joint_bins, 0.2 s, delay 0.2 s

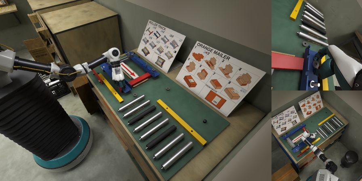R joints 45 24 49 -17 -108 110, 466 -543 60, 0 0 -100, -66 -75 0, 23, tips 9 28 124, 24 65 125, 9 66 126, -10 43 56, -22 42 51. Torso joints 332. Base. Camera -34 -1068 757, 53 43 -73, 58 -81 -6

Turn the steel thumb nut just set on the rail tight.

103 137 164 142 147 85 87 129 129 128 128 127 128 127 126 128 128 127 131 128 127 131 128 128 128 128
